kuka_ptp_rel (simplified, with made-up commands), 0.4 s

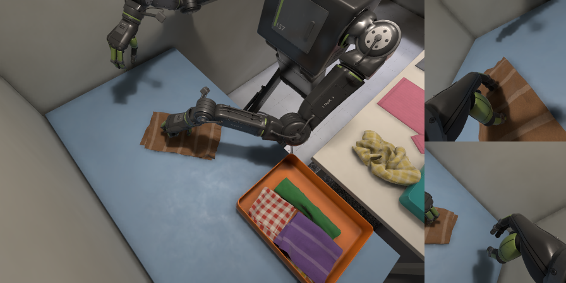R joints 32 49 -11 104 54 -76 6, 540 -334 216, 15 4 -99, 96 24 15, 29, tips 15 25 124, 24 69 126, 6 69 125, -10 40 66, -22 39 60. L joints 42 2 -54 74 35 -62 0, 513 -97 27, 0 0 -100, -63 77 0, 63, tips 15 -8 124, 23 -86 125, 7 -86 125, -10 -40 66, -21 -39 60. Torso joints 439. Base. Camera 745 315 830, -34 -32 -88, -76 65 5

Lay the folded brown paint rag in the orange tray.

R: GRIP(29.3)
L: PTP_REL {A1 -0.69, A2 -0.32, A3 -0.30, A4 -1.70, A5 -0.29, A6 1.82, A7 -0.70}
L: GRIP(63.3)
